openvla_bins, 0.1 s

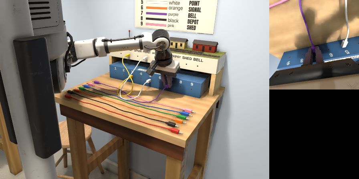R 144 -25 1007, 21 71 67, -84 -22 49, 11. Base. Camera 407, 1 -92 -38

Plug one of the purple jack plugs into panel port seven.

129 127 130 128 128 128 0 128 128 128
